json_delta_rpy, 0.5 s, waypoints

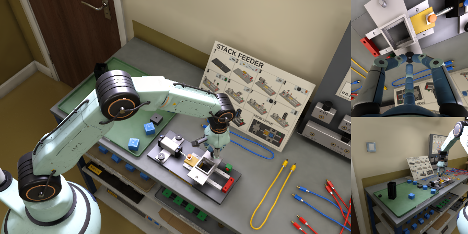R 457 -346 993, 0 0 -100, 83 56 0, 15, tips 0 -16 146, 13 7 147, -13 7 147. Base. Camera -181 -621 2104, 49 35 -80, 57 -82 -1

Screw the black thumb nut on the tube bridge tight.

{"arm": {"position": {"x": -0.2, "y": -0.2, "z": -10.5}, "rotation": {"roll": 0.0, "pitch": 0.3, "yaw": 42.9}, "index": {"index_x": -0.4, "index_y": 0.4, "index_z": 0.6}, "middle": {"middle_x": 0.3, "middle_y": -0.1, "middle_z": -0.1}}, "base": {"forward": 0.1, "left": -0.1, "turn_left": 0.0}}
